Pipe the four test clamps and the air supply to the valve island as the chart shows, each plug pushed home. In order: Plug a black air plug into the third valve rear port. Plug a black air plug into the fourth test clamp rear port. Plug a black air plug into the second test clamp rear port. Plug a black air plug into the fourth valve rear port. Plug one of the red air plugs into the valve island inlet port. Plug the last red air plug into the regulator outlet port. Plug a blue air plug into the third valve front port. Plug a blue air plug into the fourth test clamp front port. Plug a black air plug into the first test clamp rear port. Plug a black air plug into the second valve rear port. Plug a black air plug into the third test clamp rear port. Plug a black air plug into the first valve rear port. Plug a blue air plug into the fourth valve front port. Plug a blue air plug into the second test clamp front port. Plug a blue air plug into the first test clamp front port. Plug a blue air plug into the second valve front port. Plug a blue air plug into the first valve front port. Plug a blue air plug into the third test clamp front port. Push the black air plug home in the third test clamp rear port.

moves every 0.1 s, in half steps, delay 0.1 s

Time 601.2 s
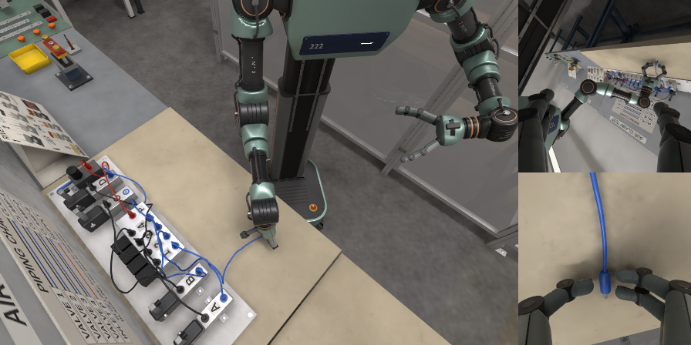C559 R511735325505600506450497586024t500479629i512520630m488520630e499664400 L611661378407534511502536407126t500575645i512426647m488426647e676638450

R498516502498498502500
R498518502
R498514502
R498508502
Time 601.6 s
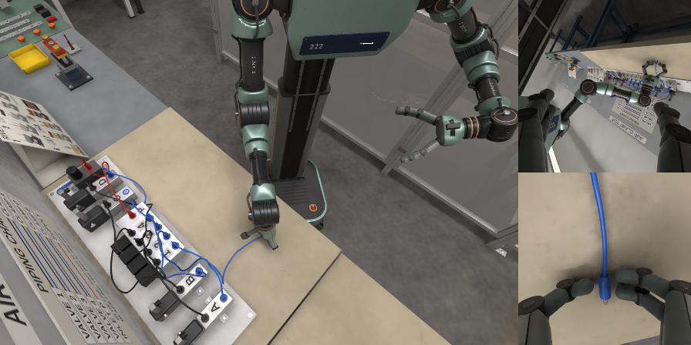C559 R511738325504600506449497586024t500479629i512520630m488520630e499664400 L611661378407534512502536407126t500575645i512426647m488426647e676638450

Rt500500501i500500501
hold
Rt500503501i500497501m500496500
Rt500504501i500496501m500495500
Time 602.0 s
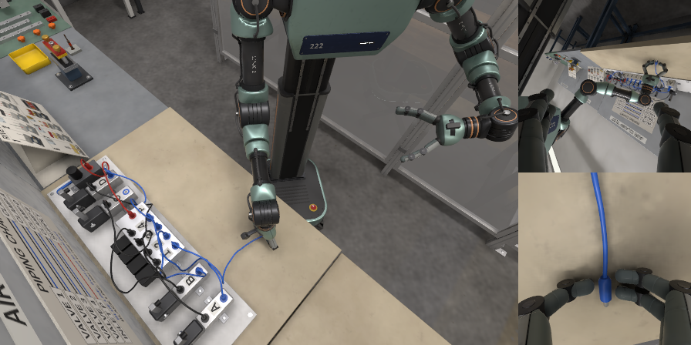C559 R511738325504600505449498586023t500479629i512520630m488520630e499663400 L611661378407534511502536407126t500575645i512426647m488426647e676638450

Ri500496501
Rt500503501i500496501m500495500
Rt500502501i500496501m500495500
Rt500502501i500496501m500495500
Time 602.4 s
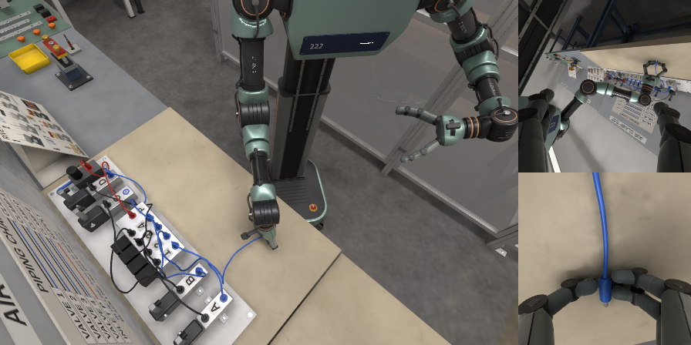C559 R511738325504600505449498586014t500484629i512515630m488514630e499663400 L611661378407534511502536407126t500575645i512426647m488426647e676638450

Rt500503501i500496501m500495500
Rt500498501i500496501m500501500
Rt500498500i500496500
Rt500506497i500496498m500494497
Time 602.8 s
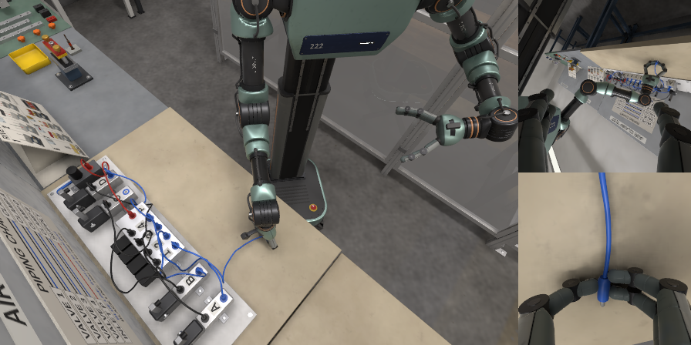C559 R511738325504600505449498586010t500484629i512511630m488512631e499663400 L611661378407534511502536407126t500575645i512426647m488426647e676638450

Rt500514492i500492495m500487493
R498504502t500519488i500488492m500484490
Rt500517489i500487492m500484490
Ri500487493m500484491
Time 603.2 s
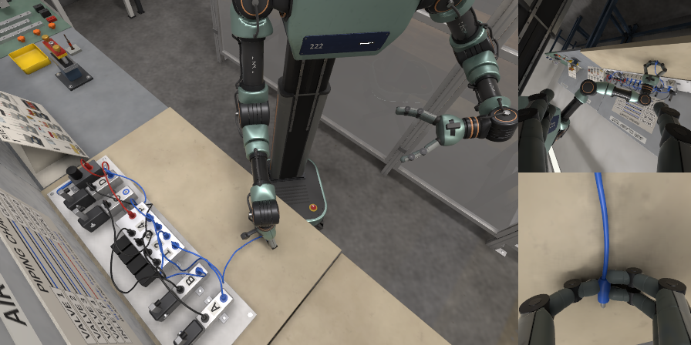C559 R511739325504600505449497586006t500487627i512510629m488511630e499663400 L611661378407534512502536407126t500575645i512426647m488426647e676638450

Rt500516490
hold
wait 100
R498484502
R496468503496498499500
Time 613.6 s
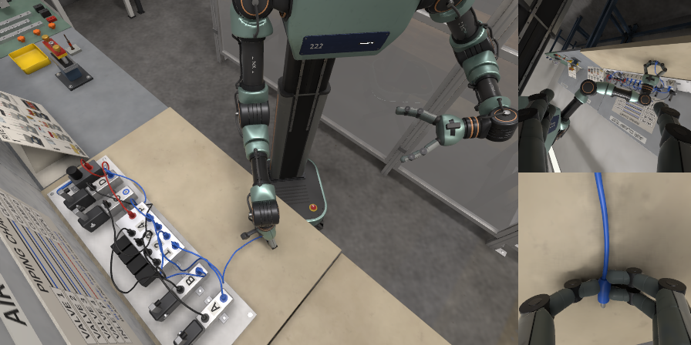C559 R511739325504600505449497586006t500487627i512510629m488511630e499663399 L611661378407534511502536407126t500575645i512426647m488426647e676638450

R491468504485494495500t500515491m500485492
R485476507474488491500t500512493i500490495m500487493
R480480510466482490500i500489495
R475478509460478492500t500512494i500490496m500487494
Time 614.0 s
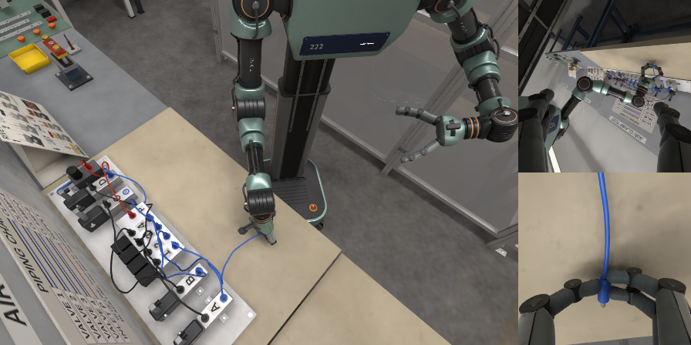C559 R509733326508599493444511582006t500487628i512510629m488511630e496665407 L611661378407534512502536407126t500575645i512426647m488426647e676638450

R471474510456474492500t500513493i500489495m500487493
R467470510454470495500t500512493m500487493
R462468514451466497500t500514492m500486492
R458466516451464499500t500515491i500487493m500485492
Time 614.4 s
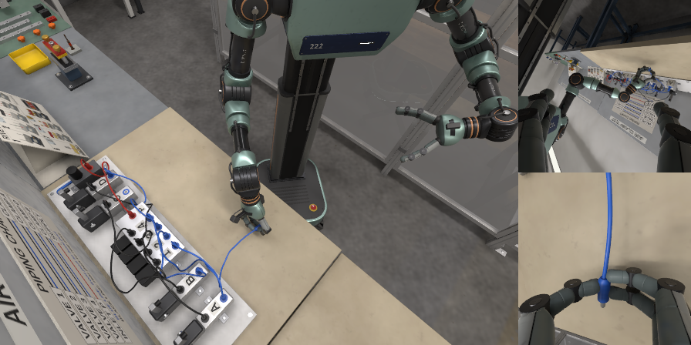C559 R503727327517592464430537561006t500487628i512510630m488510631e484665424 L611661378407534512502536407126t500575645i512426647m488426647e676638450

R451464520452462503500t500514492i500489493m500486492
R445464523451462508500t500515491i500487493m500485492
R436462525451464510500t500516490i500486492m500483490
R424462529452468514500t500517489i500486491m500482489
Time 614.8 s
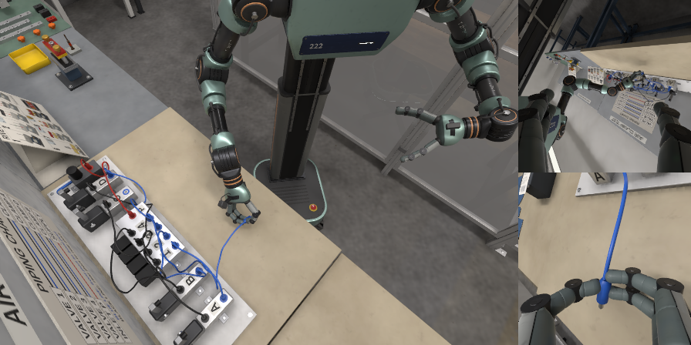C559 R493719330527576441417549525005t500488628i512509630m488510631e464657439 L611661378407534512502536407126t500575645i512426647m488426647e675638450

R414462531454474517500
R409466534459480518500
R405472533463488521500
R403478533470494524500
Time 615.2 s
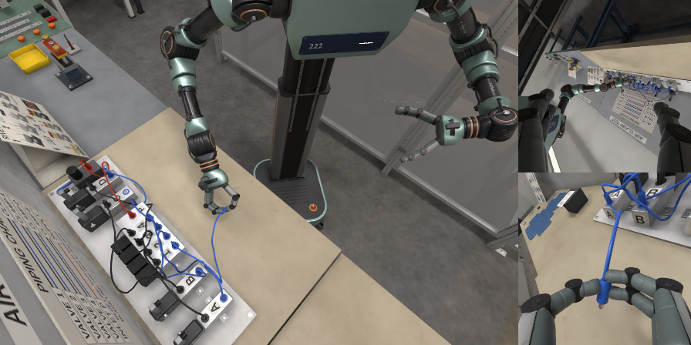C559 R475711336531558425409541494004t500488628i512508630m488510631e441638445 L611661378407534511502536407126t500575645i512426647m488426647e675639450

R404482531477496527500
R402486529481498530500
R400490530484500532500
R402492529485504529500
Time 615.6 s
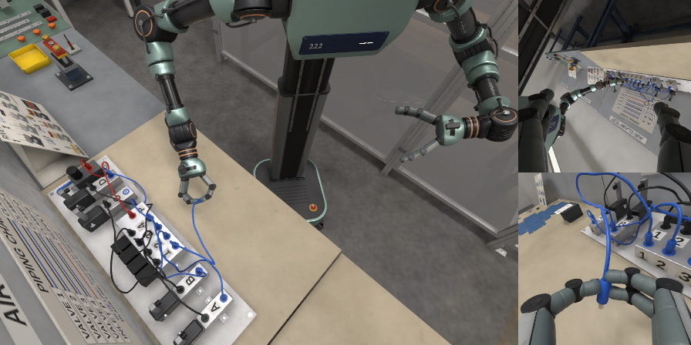C559 R455708342523552417403521486004t500488628i512508630m488510631e428621443 L611661378407534511502536407126t500575645i512426647m488426647e675638450

R404496529484516523500
R404498529483528518500
R404502529478540514500
R406502529476546511500
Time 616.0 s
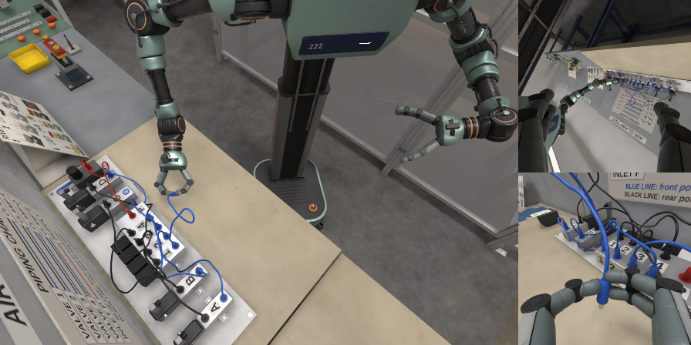C559 R433707348504544410400504498004t500488628i512508630m488510631e425614442 L611661378407535511502536407126t500575645i512426647m488426647e675639450

R405506527474548511500
R405508525476548513500
R407510522480546514500
R404510521485546515500
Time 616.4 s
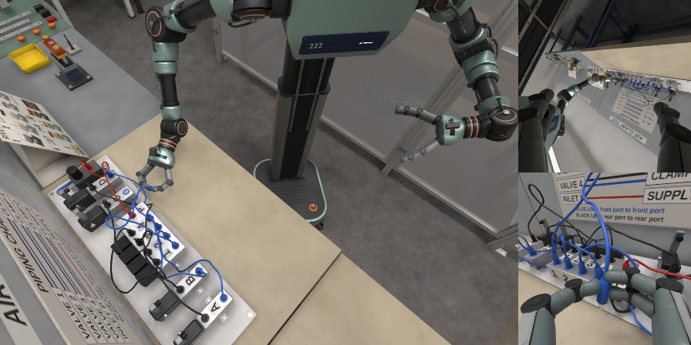C559 R412708353470527409405498531004t500488628i512508630m488510631e434625450 L611661378407535511502536407126t500575645i512426647m488426647e675638450

R407512516487544517500
R411512515489542516500
R421512513491536516500
R436510508492530514500
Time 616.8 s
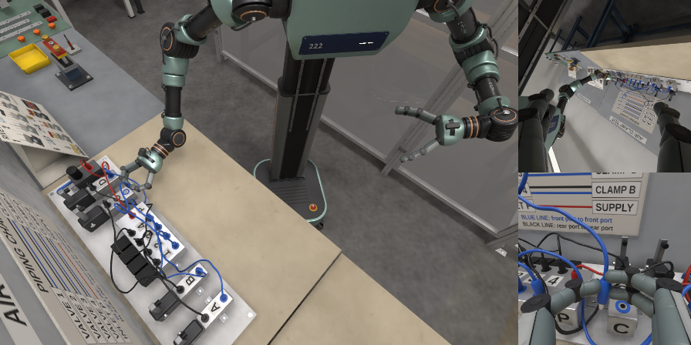C559 R392710357441514420419491558004t500488628i512508630m488510631e441637448 L611661378407535511502536407126t500575645i512426647m488426647e675638450

R466504505495518507500
R488500502
Rt500514491i500489493m500485491
Rt500512493i500490494m500487492
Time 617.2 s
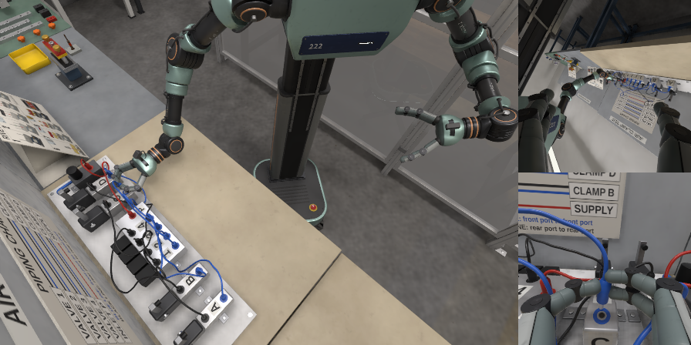C559 R386711358432509427426490567004t500488628i512508630m488510631e445642444 L611661378407535512502536407126t500575645i512426647m488426647e675638450

hold
hold
hold
R502498500
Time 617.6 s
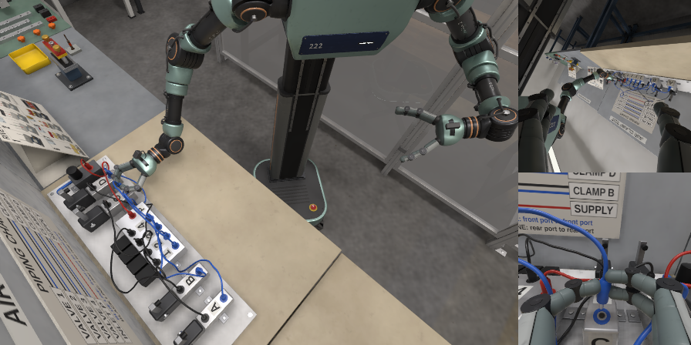C559 R386711358432509427426490567005t500488628i512509630m488510631e445642444 L611661378407535511502536407126t500575645i512426647m488426647e675638450

hold
hold
hold
R500500502500500502500
R500504502500500508500
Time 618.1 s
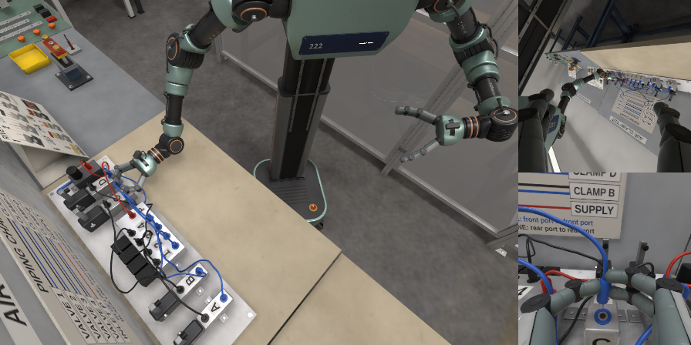C559 R386711357432509427426489567005t500488628i512509630m488510631e445642444 L611661378407535511502536407126t500575645i512426647m488426647e675638450

R501506504500500510500
R503508504500500510500
R503508504500500508500
R502510502
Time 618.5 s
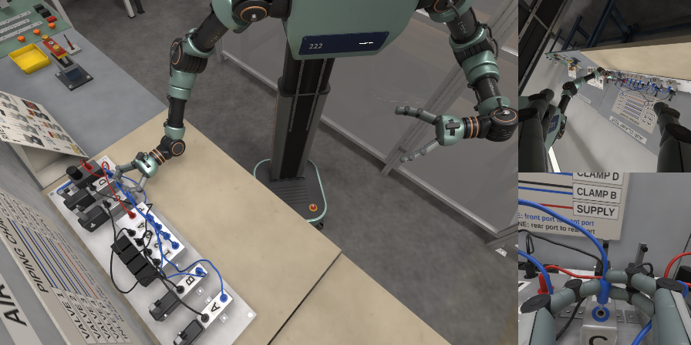C559 R386713358432504427427484567005t500488628i512509630m488510631e447645442 L611661378407535511502536407126t500575645i512426647m488426647e675638450

R500512502
R500510502
R500510502
R500510500
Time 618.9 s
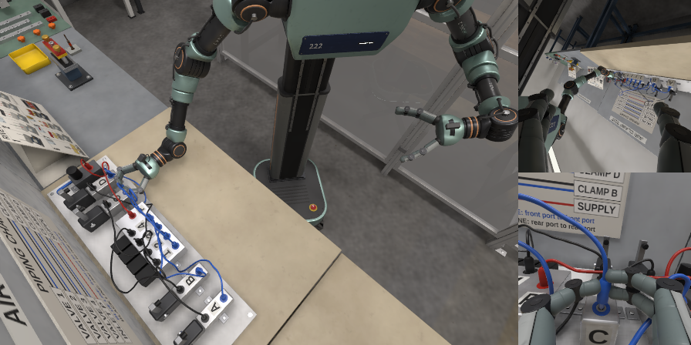C559 R386715358432503427427484567005t500488628i512509630m488510631e450648440 L611661378407535511502536407126t500575645i512426647m488426647e675638450

R500510502
R500512502500500500500t500514491i500488493m500485491
R500514502t500516490i500487492m500483490
R500516502t500517489i500486491m500482489
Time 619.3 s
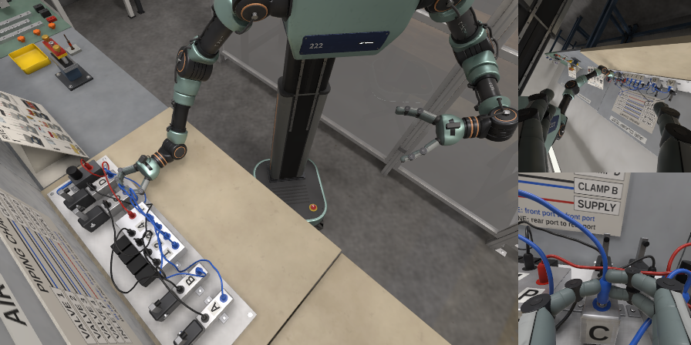C559 R386717358432503427427484567005t500488628i512509630m488511631e451650438 L611661378407534511502536407126t500575645i512426647m488426647e675638450

R501518504
R503520506
R503522506
R501524506
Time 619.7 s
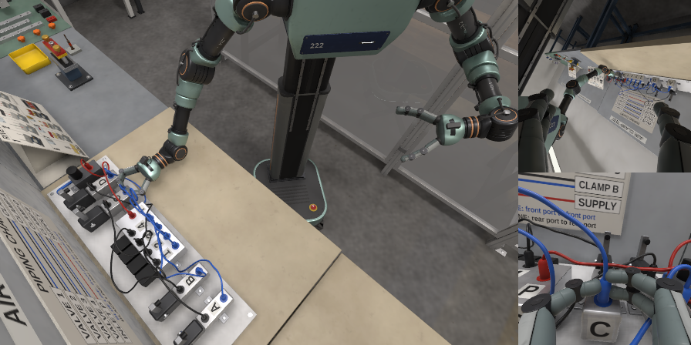C559 R386719358432502427427483567004t500488628i512509630m488511632e453651435 L611661378407534511502536407126t500575645i512426647m488426647e675638450

R504524507
R504530509
R504534509
R504538511
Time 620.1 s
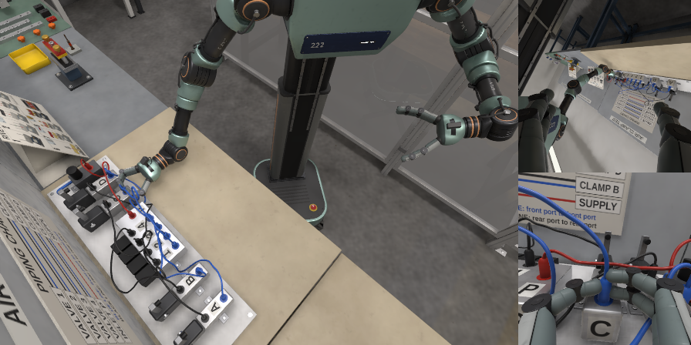C559 R386719358432501426427483567005t500489628i512510630m488511632e454652433 L612661379407534511502536407126t500575645i512426647m488426647e675638450

R504542511
R493506497502500498500
hold
hold
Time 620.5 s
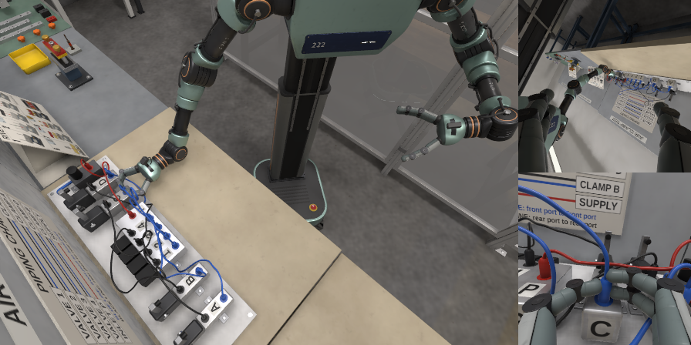C559 R386719358433502426427483566004t500489628i512509630m488511632e454652433 L612661379407534511502536407126t500575645i512426647m488426647e675639450

hold
hold
L498500498
R498502498
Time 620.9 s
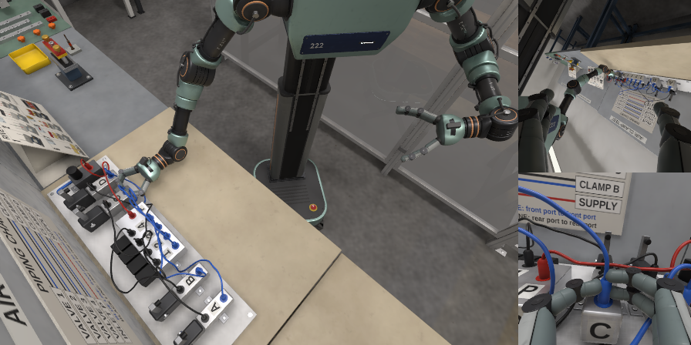C559 R386719357433501426427483566004t500489628i512509630m488511631e453652434 L611661378407534511502536407126t500575645i512426647m488426647e676639450

hold
hold
hold
Rt500515490i500486492m500482490
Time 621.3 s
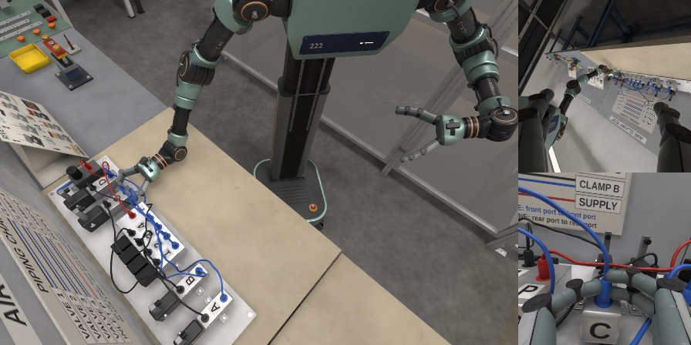C559 R386719357433502426427483566004t500489628i512509630m488511631e453652435 L611661378407534511502536407126t500575645i512426647m488426647e675639450

Rt500508495i500494496m500491494
Rt500496500i500505499m500503498
Rt500491501i500510500m500509499
Rt500490502i500511500m500509499
Rt500491502i500509501m500508500
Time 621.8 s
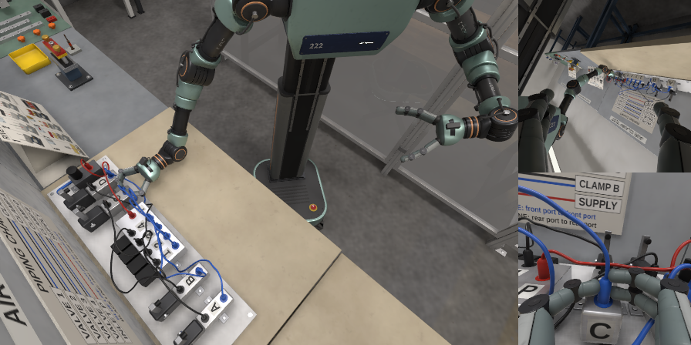C559 R386719357432502426427483566012t500485628i512514630m488514630e453652434 L611661378407534511502536407126t500575645i512426647m488426647e675639450

Rt500497501i500503501m500503501
hold
Rm500499500
Rt500501500i500499500m500499500
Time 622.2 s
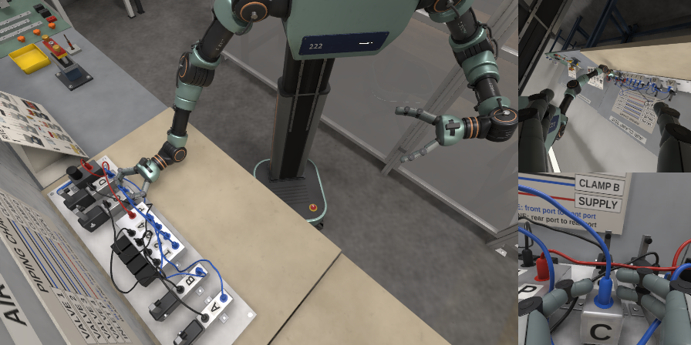C559 R386719357432502426427483566026t500478630i512521631m488521631e453652434 L611661378407535511502536407126t500575645i512426647m488426647e675639450

hold
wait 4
R501500504
hold
hold
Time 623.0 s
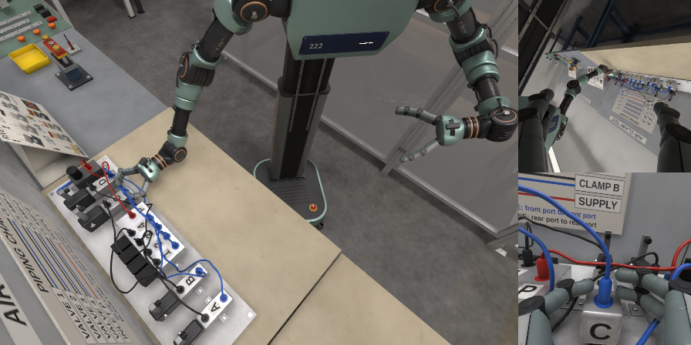C559 R386719357432502426427483566024t500479630i512520631m488520631e453652434 L611661378407535511502536407126t500575645i512426647m488426647e675639450

hold
R514498518
R531498535
R547486554
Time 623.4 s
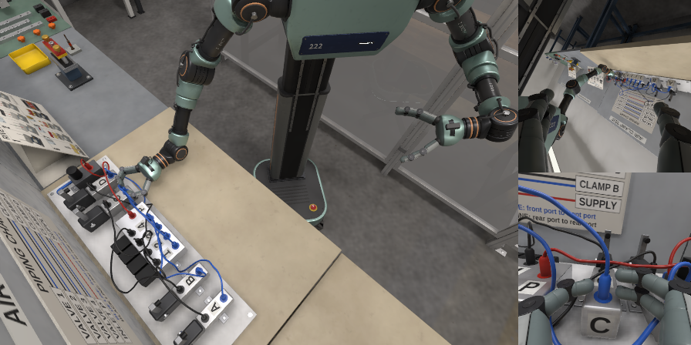C559 R388719359432502426427483566024t500479630i512520631m488520631e453652436 L611661378407535512502536407126t500575645i512426647m488426647e675639450

R557472564
R565460571
R567454570498500502500
R568444554498498502500
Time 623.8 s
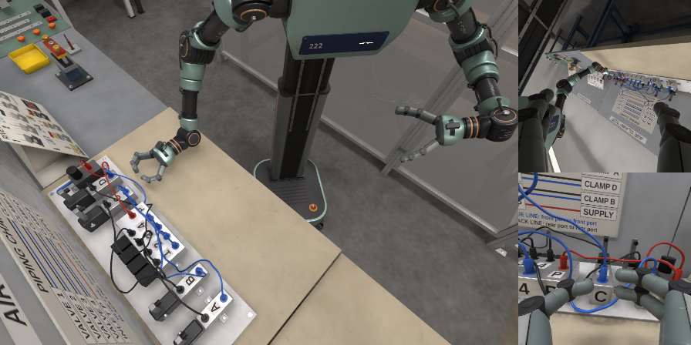C559 R400713373432502427427483567024t500479630i512520631m488520631e452645452 L611661378407534512502536407126t500575645i512426647m488426647e675639450

R567432532498496502500
R567422499498498502500
R563422477496502503500
R557432477498502500500
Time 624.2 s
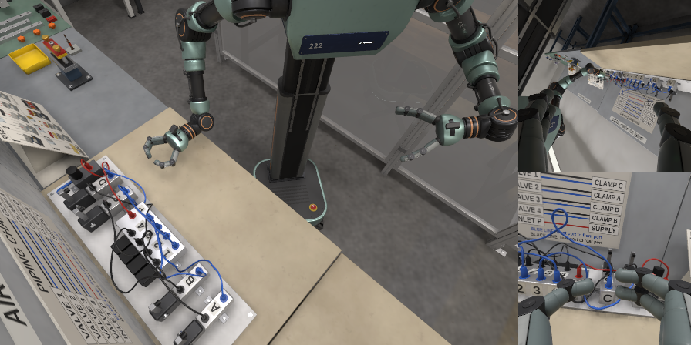C559 R414699377433501426427483566024t500479630i512520631m488520631e450634465 L611661378407534511502536407126t500575645i512426647m488426647e675639450

R546448487
R527468495
hold
hold
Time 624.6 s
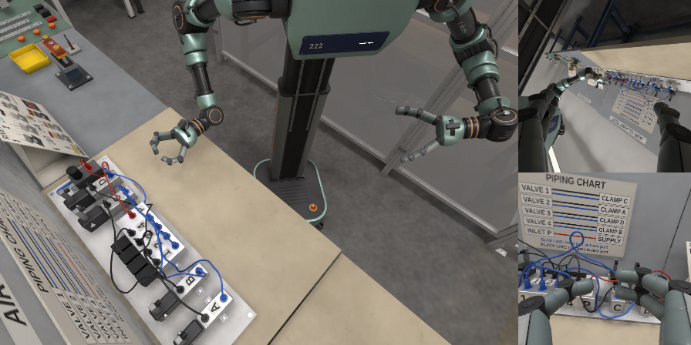C559 R422690375432501427428483567024t500479630i512520631m488520631e449630468 L611661378407534511502536407126t500575645i512426647m488426647e675639450

hold
hold
hold
R500500498
hold
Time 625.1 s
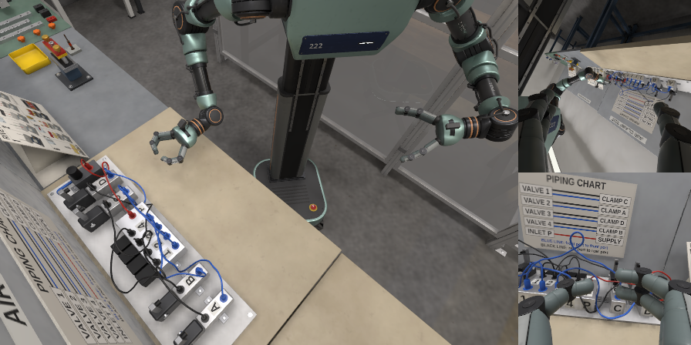C559 R422690375432501427428483567024t500479630i512520631m488520631e449630468 L611661378407535511502536407126t500575645i512426647m488426647e675639450

R500500500
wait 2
R500494500 L500494502
R500482500e498480500 L500480500e500482500
R500464500e498464500 L500464500e500466500
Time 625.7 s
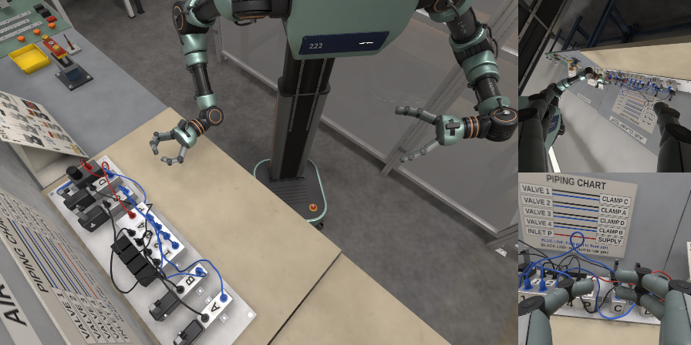C559 R422690374432501427428483567024t500479630i512520631m488520631e449630468 L611660378407535511502536407126t500575645i512426647m488426647e676638450

R500452502e496452501 L500454502e500454500
R498452502e494452499 L500452502e504452501
R498458500e498456500 L498456502e500458500
R500472500e506470501 L498470500e492472502
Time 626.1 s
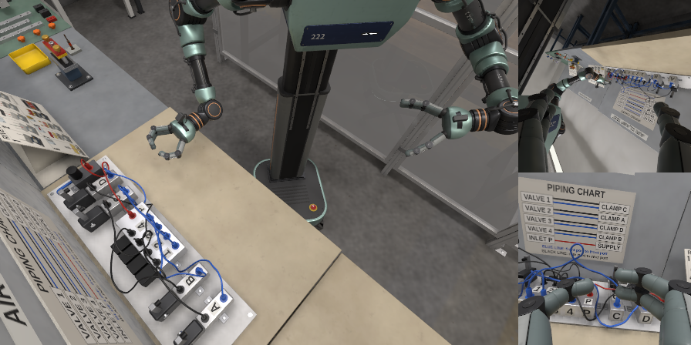C559 R422681375432501426427483567024t500479630i512520631m488520631e448621468 L611652378407535512502536407126t500575645i512426647m488426647e676630450

hold
hold
hold
hold
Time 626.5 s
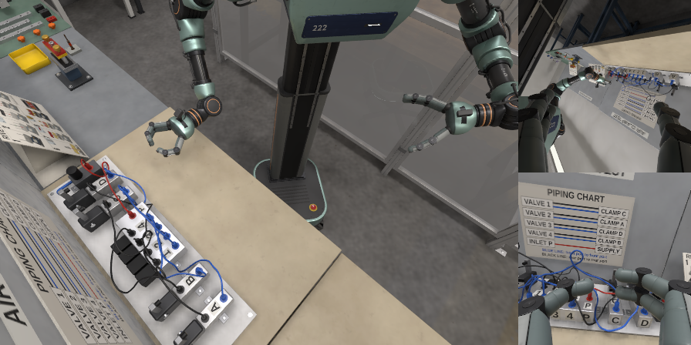C559 R422678375432501426427483567024t500479630i512520631m488520631e449618468 L611648378407534511502536407126t500575645i512426647m488426647e675626450

hold
R483510495498498492500
R463522489499498486500
R445532480503496483500
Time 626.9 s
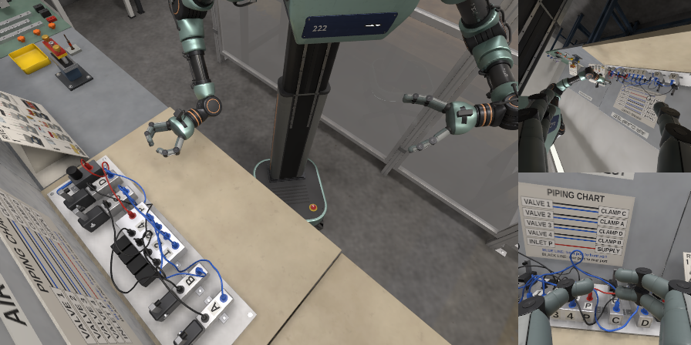C559 R421678374433502426427485566024t500479630i512520631m488520631e448617468 L611648378407534511502536407126t500575645i512426647m488426647e676626450

R434536474506494480500
R425536472511490482500
R423532470515486483500
R423528470522484486500
